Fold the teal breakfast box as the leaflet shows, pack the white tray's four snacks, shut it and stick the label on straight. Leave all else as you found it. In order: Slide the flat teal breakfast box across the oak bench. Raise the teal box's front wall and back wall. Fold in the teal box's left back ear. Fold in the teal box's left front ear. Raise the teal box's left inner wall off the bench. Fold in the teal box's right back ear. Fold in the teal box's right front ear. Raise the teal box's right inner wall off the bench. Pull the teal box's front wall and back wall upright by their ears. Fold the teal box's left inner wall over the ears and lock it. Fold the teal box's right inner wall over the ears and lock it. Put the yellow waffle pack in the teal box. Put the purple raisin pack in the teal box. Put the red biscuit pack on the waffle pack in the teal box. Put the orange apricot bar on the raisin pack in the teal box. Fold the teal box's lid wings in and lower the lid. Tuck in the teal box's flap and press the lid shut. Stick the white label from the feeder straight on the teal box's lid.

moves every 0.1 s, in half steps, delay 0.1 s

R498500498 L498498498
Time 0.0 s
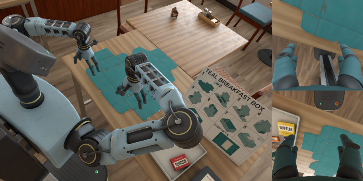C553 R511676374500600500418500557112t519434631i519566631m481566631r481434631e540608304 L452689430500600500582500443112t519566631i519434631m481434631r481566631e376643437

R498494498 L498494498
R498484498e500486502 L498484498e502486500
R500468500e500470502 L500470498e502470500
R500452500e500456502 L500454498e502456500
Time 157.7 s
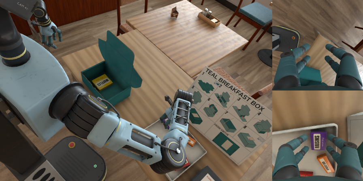C553 R566714365500600500589500546051t518466631i519533631m481533631r481466631e536642296 L402684467509599511530487595039t519528631i519472631m481472631r481528631e331608428

R498512498
R498506500
hold
hold
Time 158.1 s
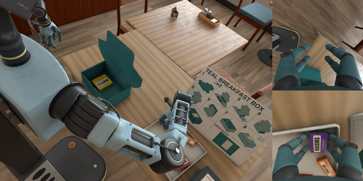C553 R566717364500600500589500546054t518465631i519535631m481535631r481465631e536643297 L402684467509599511530487595039t519528631i519472631m481472631r481528631e331608428

hold
R500498498t500506500i500494500m500494500r500506500
Rt500512500i500488500m500488500r500512500
Rt500512500i500488500m500488500r500512500
Rt500502500i500498500m500498500r500502500
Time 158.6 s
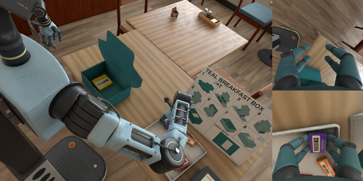C553 R566717364500600500589500546041t518472631i519529632m481529632r481471631e536643297 L402684467509599511530487595039t519528631i519472631m481472631r481528631e331608428

Rt500502499i500494499m500495499r500505499
Rt500506498i500489497m500489497r500510497
Rt500508497i500486496m500486496r500513496
Rt500508498
Ri500488497m500488497r500512497
Rt500507499
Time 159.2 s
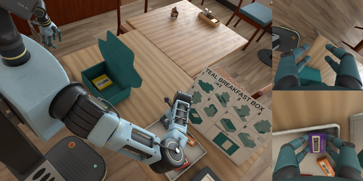C553 R566717364500600500589500546040t518472630i519528631m481528631r481472631e536643297 L402684467509599511530487595039t519528631i519472631m481472631r481528631e331608428

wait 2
R498496498
R498486498
R498470498
R492440499500494500500
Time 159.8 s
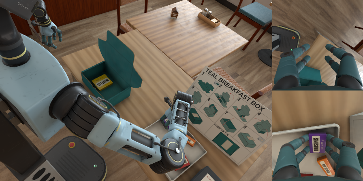C553 R566716364500600500589500546040t518472631i519528631m481528631r481472631e536643296 L402684467509599511530487595039t519528631i519472631m481472631r481528631e331608428

R482416498500486500500
R452412497500458500500
R420424495500430500500
R394442496500408500500
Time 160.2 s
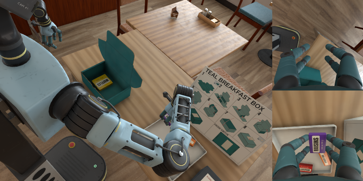C553 R562703364500600500581500558040t518472631i519528631m481528631r481472631e537638293 L402684467509599511530487595039t519528631i519472631m481472631r481528631e331608428

R382456494498398500500
R380466494498394502500
R379470498498394502500
R373472511500394502500
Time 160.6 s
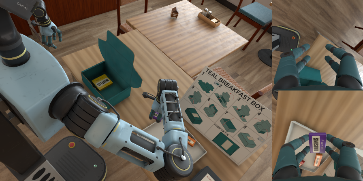C553 R543695364501600500535500594040t518472631i519528631m481528631r481472631e537633288 L402684467509599511530487595039t519528631i519472631m481472631r481528631e331608428

R366472532500398502500e504528545
R368478567500412502500
R374486598500428502500
R381492621500442502500
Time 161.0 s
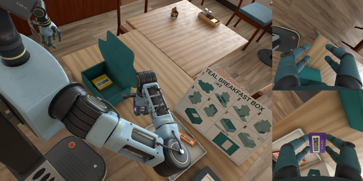C553 R521691371501600500479500598040t518472631i519528631m481528631r481472631e538637294 L402684466509599511530487595039t519528631i519472631m481472631r481528631e331608428

R383494629500450502500
R385494632500454500500
R388496628502456500500e454514663
R395510619502460500500e454494643
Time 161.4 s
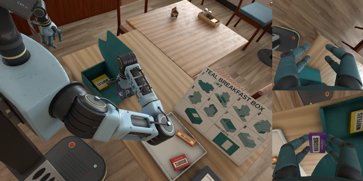C553 R501690393500600499451501587040t518472631i519528631m481528631r481472631e533649322 L402684467509599511530487595039t519528631i519472631m481472631r481528631e331608428

R412530601502466500500e452490615
R442558567502478500500
R471582532 L501498496
R493598507504496503500
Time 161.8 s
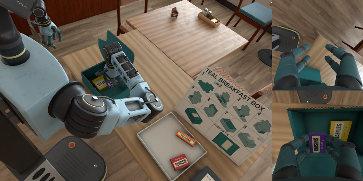C553 R487698410501600499435502576040t518472631i519528631m481528631r481472631e524649344 L402685467509599511530487595039t519528631i519472631m481472631r481528631e331608428

R500600498
R503586496
R503566496
R503544496
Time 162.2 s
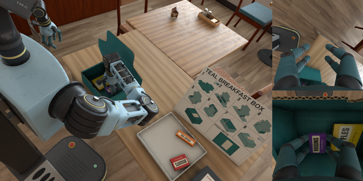C553 R487713410500600500435500576040t518472631i519528631m481528631r481472631e521654342 L402684467509599511530487595039t519528631i519472631m481472631r481528631e331608428

R501528496
hold
hold
hold
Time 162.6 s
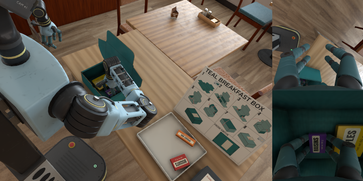C553 R487717410500600500435500576040t518472631i519528631m481528631r481472631e520655342 L402684467509599511530487595039t519528631i519472631m481472631r481528631e331608428

hold
hold
hold
R503498496
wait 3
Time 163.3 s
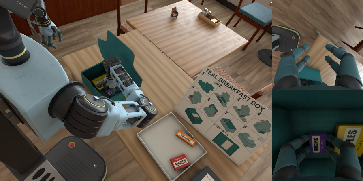C553 R487717410500600500435500576041t518471631i519529631m481528631r481471631e521655341 L402684467509599511530487595039t519528631i519472631m481472631r481528631e331608428

Rt500505499i500491498m500491498r500509498
Rt500502500i500497500m500497500r500503500
Rt500499500i500501500m500501500r500499500
Rt500497500i500503500m500503500r500497500
Rt500495500i500505500m500505500r500495500
Rt500494500i500506500m500506500r500494500
Rt500496500r500496500
Ri500503500m500503500
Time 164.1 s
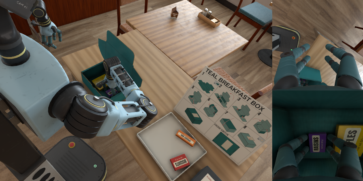C553 R487717410500600500435500576051t518466631i519534631m481533631r481466631e521655341 L402684467509599511530487595039t519528631i519472631m481472631r481528631e331608428

Ri500501500
hold
R500498498
R500488498
R501474496
R501446496
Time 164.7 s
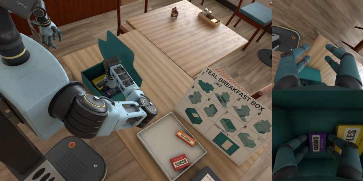C553 R487716410500600500435500576054t518465631i519535631m481535631r481465631e521655341 L402684467509599511530487595039t519528631i519472631m481472631r481528631e331608428

R501424496
R500404498
R505398495
R522408469498492500500
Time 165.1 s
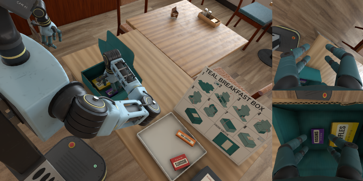C553 R487703410500600501435499576054t518465631i519535631m481535631r481465631e523652342 L402684467509599511530487595039t519528631i519472631m481472631r481528631e331608428

R547424440498484500500
R573454405498474500500
R591478383500468500500
R600494370500464500500
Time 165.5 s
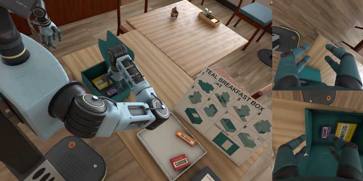C553 R495691400500600501428500569054t518465631i519535631m481535631r481465631e530647335 L402684467509599511530487595039t519528631i519472631m481472631r481528631e331608428

R601500364498464500500
R605502367498462500500
R607504369498458500500
R612506374498454500500
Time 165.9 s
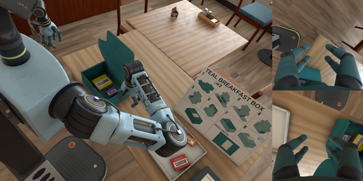C553 R512691378500600501415499552054t518465631i519535631m481535631r481465631e539640309 L402684467509599511530487595039t519528631i519472631m481472631r481528631e331608428

R615506378498452500500
R617508381498450498500
R619508383498448498500
R619508385498448498500
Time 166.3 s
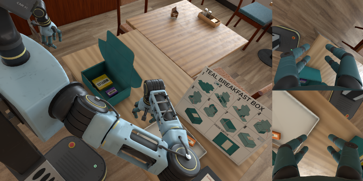C553 R532692357499600501403499526054t518465631i519535631m481535631r481465631e538624284 L402684466509599511530487595039t519528631i519472631m481472631r481528631e331608428

R618508387498446500500
R621508385498446500500
R621508385500446498500e469452459
R616508389500448498500
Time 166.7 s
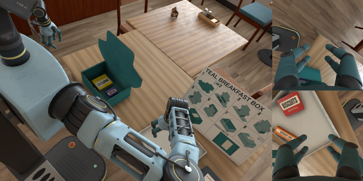C553 R553694338499600500400499495054t518465631i519535631m481535631r481465631e532610272 L402684466509599511530487595039t519528631i519472631m481472631r481528631e331608428

R605506397500452498500
R582506418498462498500
R558504443498474498500
R530502470498484498500
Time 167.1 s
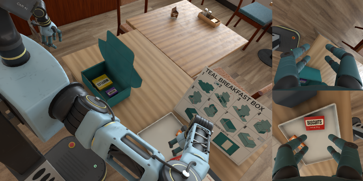C553 R570695321499600501405500469054t518465631i519535631m481535631r481465631e529605267 L402684466509599511530487595039t519528631i519472631m481472631r481528631e331608428

hold
hold
R498498498
hold
R498500498t500494500i500506500m500506500r500494500
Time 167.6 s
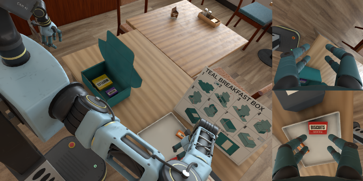C553 R573695319500600500407500464054t518465631i519535631m481535631r481465631e529605267 L402684466509599511530487595039t519528631i519472631m481472631r481528631e331608428

R500506498t500482500i500518500m500518500r500482500
R501512496t500481500i500520500m500519500r500480500
R503526490
R504540486t500494500
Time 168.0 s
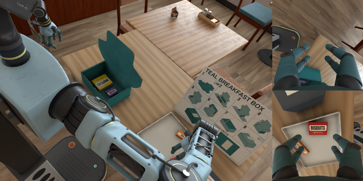C553 R573697318500600500407500464086t518449631i519550632m481550632r481450631e529605267 L402684466509599511530487595039t519528631i519472631m481472631r481528631e331608428

R506552483500502500500
R506558483m500502500
R504556486
R501550492
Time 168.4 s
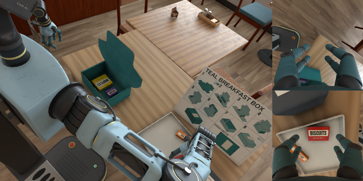C553 R574706316500600500406500465094t518445631i519555631m481555631r481445631e530608269 L402684466509599511530487595039t519528631i519472631m481472631r481528631e331608428

R501542496
R498536498
R498530500
R498526500
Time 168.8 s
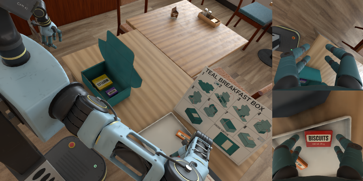C553 R574713315500600500406500465094t518445631i519555631m481556631r481445631e532612271 L402684466509599511530487595039t519528631i519472631m481472631r481528631e331608428

R498518500
R498512500
R498506498
hold
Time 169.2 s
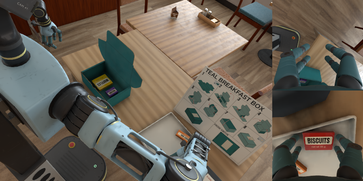C553 R574716315500600500406500465094t518445631i519555631m481556631r481445631e533614272 L402684466509599511530487595039t519528631i519472631m481472631r481528631e331608428

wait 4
R498498500
hold
hold
R498498500t500512500i500489500m500489500r500512500
hold
Rt500511500i500489500m500489500r500512500
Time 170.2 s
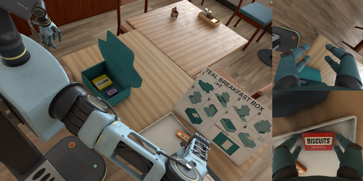C553 R574717315500600500406500465091t518447631i519554631m481554631r481446631e533614272 L402684466509599511530487595039t519528631i519472631m481472631r481528631e331608428

Ri500489500m500489500r500510500
Rt500502500i500497500m500497500r500503500
Rt500506500i500492500m500492500r500508500
Rt500510500i500487500m500488500r500513500
hold
Rm500488500
Rt500508500m500487500
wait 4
R498492500
R498480500
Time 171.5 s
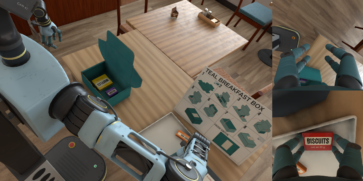C553 R574717315500600500406500465073t518457631i519546631m481546631r481456631e533614272 L402684466509599511530487595039t519528631i519472631m481472631r481528631e331608428

R496456501
R491426507500504500500
R470414528500514500500
R437418560500532500500
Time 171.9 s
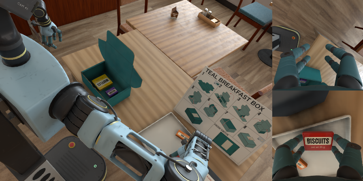C553 R574711316500600500406500466073t518457631i519546631m481546631r481456631e532610270 L402684466509599511530487595039t519528631i519472631m481472631r481528631e331608428

R405438590500546502500
R386456608500556502500
R377466617502560500500
R375470620502562500500
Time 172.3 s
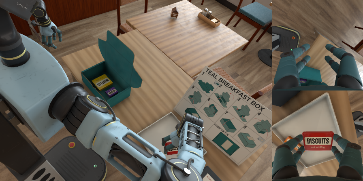C553 R559698331500600499400500492073t518457631i519546631m481546631r481456631e531608270 L402684466509599511530487595039t519528631i519472631m481472631r481528631e331608429

R375472620502562500500
R375472620502562502500
R377474620502560502500e538586590
R378478623502554502500e535590612
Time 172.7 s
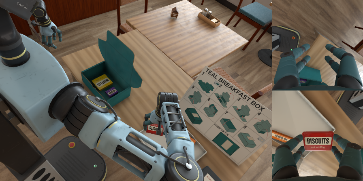C553 R537693352500600500404500528073t518457631i519546631m481546631r481456631e537620280 L402684466509599511530487595039t519528631i519472631m481472631r481528631e331608428

R380484627500546500500
R383488629500536500500
R387492632502528500500
R387494632502524500500
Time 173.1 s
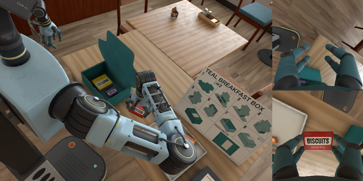C553 R520691371501600499414501551073t518457631i519546631m481546631r481456631e540633298 L402684467509599511530487595039t519528631i519472631m481472631r481528631e331608428

R387494632502522500500
R387496632502522500500
R389496632502522500500
R389496634504522501500
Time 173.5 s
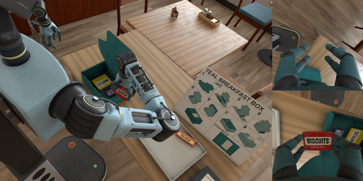C553 R501690394501600499422501562073t518457631i519546631m481546631r481456631e535644327 L402684467509599511530487595039t519528631i519472631m481472631r481528631e331608428

R389498632504522501500
R389500630504522503500
R406520610504518501500
R435552576504512501500
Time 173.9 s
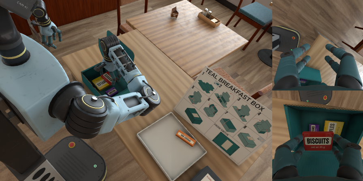C553 R482690417501600499431501572073t518457631i519546631m481546631r481456631e520646352 L402684467509599511530487595039t519528631i519472631m481472631r481528631e331608428

R466580542504508501500
R488596515e471522504
R498592502
R502578498
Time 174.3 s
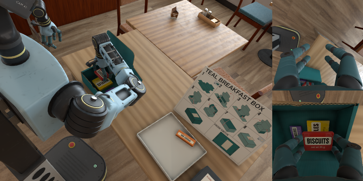C553 R473703428501600499435501576073t518457631i519546631m481546631r481456631e508648360 L402684467509599511530487595039t519528631i519472631m481472631r481528631e331608428

R503556496
R502536498
R503520496
hold
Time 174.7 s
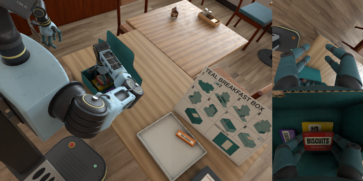C553 R473712428500600500435500576073t518457631i519546631m481546631r481456631e507651359 L402684467509599511530487595039t519528631i519472631m481472631r481528631e331608428

R501502496
hold
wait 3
R503498496
hold
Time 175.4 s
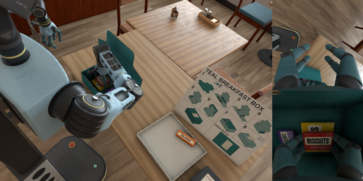C553 R473713428500600500435500576073t518457631i519546631m481546631r481456631e507651359 L402684467509599511530487595039t519528631i519472631m481472631r481528631e331608428

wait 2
Rt500505500i500490500m500491500r500508500
Rt500502500i500497500m500497500r500503500
Rt500499500i500501500m500501500r500499500
Rt500497500i500503500m500503500r500497500
Rt500495500i500505500m500505500r500495500
Rt500492500i500507500m500507500r500492500
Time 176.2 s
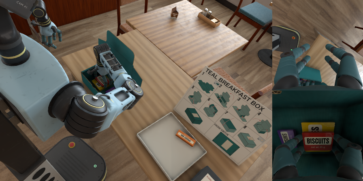C553 R474713428500600500435500576078t518454631i519548631m481548631r481454631e507651359 L402684467509599511530487595039t519528631i519472631m481472631r481528631e331608428

Rt500494500i500505500m500505500r500494500
Rt500497500i500501500m500501500
Rr500499500
Rm500499500
R500498498
R500486498
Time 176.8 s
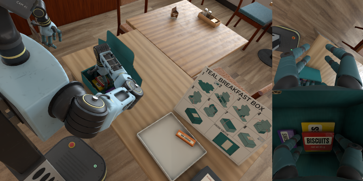C553 R474713428500600500435500576088t518448631i519552631m481552631r481448631e507651359 L402684467509599511530487595039t519528631i519472631m481472631r481528631e331608428

R500470498
R500440498
R501416494
R510398485
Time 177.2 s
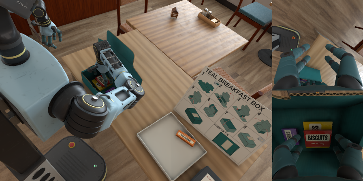C553 R474705428500600501435500576088t518448631i519552631m481552631r481448631e509649359 L402684467509599511530487595039t519528631i519472631m481472631r481528631e331608428

R523396467500498500500
R554424431
R581460394498496500500
R603488369498496500500e599502380
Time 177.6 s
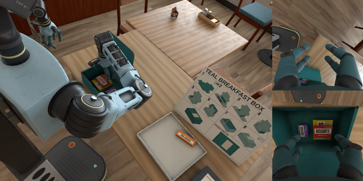C553 R479691421500600501435499576088t518448631i519552631m481552631r481448631e515646356 L402685467509599511530487595039t519528631i519472631m481472631r481528631e331608428

R608498357498494500500
R610500356
R608502355496494499500
R610502356
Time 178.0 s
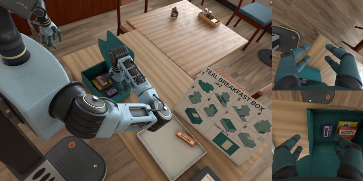C553 R497691398500600502433499574088t518448631i519552631m481552631r481448631e531646334 L402684467509599511530487595039t519528631i519472631m481472631r481528631e331608428

R612502358496494499500
R623502367498494500500
R633504381498492500500
R645508399498492500500
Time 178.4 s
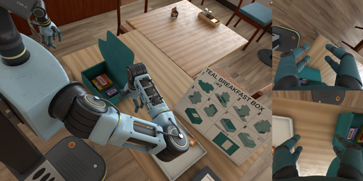C553 R516691375500600501430499571088t518448631i519552631m481552631r481448631e539638305 L402684467509599511530487595039t519528631i519472631m481472631r481528631e331608428

R653510412498490500500
R658510421498490500500
R660508423498490498500
R660510423498490498500
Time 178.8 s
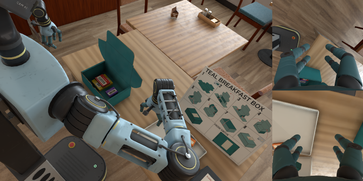C553 R542693360499600501426499567088t518448631i519552631m481552631r481448631e539625286 L402684467509599511530487595039t519528631i519472631m481472631r481528631e331608428

R660510423498490498500
R655510426500490498500
R647508431500490498500
R617506443
